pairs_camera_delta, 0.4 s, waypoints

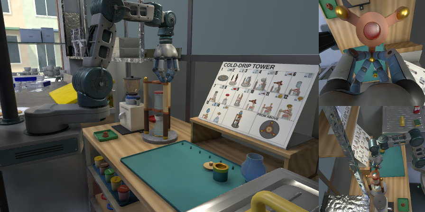R 30 -127 1049, 1 97 23, 92 8 -37, 15, tips 0 -17 157, 17 0 157, 0 17 156, -17 0 157. Base. Camera 1192, 0 -97 -23

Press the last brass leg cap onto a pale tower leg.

position x=+0 y=+13 z=+3 grip=-15 thumb thumb_x=+0 thumb_y=+13 thumb_z=-7 index index_x=-22 index_y=-1 index_z=-14 middle middle_x=+0 middle_y=-21 middle_z=-12 ring ring_x=+22 ring_y=-1 ring_z=-13 | base forward=+0 left=+0 turn_left=+0.0
